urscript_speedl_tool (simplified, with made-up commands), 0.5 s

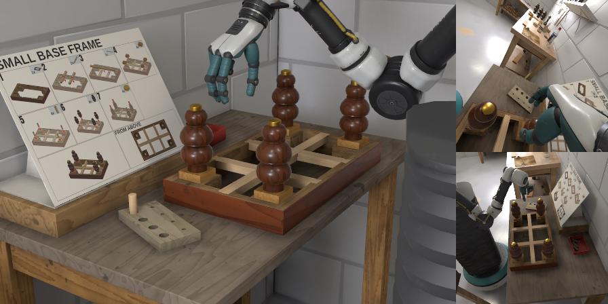R 13 323 1230, 0 100 -1, -76 -1 -65, 56, tips 15 12 125, 24 82 125, 6 83 125, -10 40 66, -21 39 59. Base. Camera 566, 0 34 94, 100 1 0

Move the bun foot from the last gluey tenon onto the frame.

speedl(in_tool([-0.160, 0.048, 0.012, 0.01, 0.00, 0.44]), a=5)
rq_move(104)
set_thumb([0.000, -0.015, 0.000])
set_index([0.000, 0.008, 0.000])
set_middle([0.000, 0.005, 0.000])
set_ring([0.000, 0.000, 0.004])
set_little([0.000, 0.000, 0.004])
set_base([0.000, 0.000, 0.000])
